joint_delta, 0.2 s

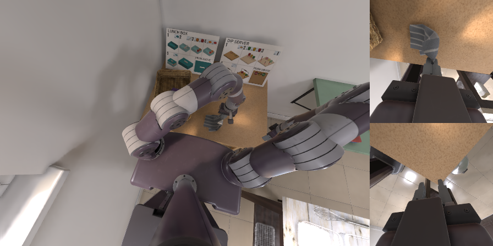R joints 44 31 32 102 0 13 -89, 309 -427 964, 1 -1 -100, 71 -71 1, 34. L joints -47 52 14 81 0 33 46, 376 -145 962, -1 1 -100, -2 -100 -1, 4. Torso joints 844. Base. Camera -4 11 1693, 35 9 -93, 25 -97 0

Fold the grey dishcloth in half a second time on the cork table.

R500501500499501501499500 L466598474396504526529498 B500500500
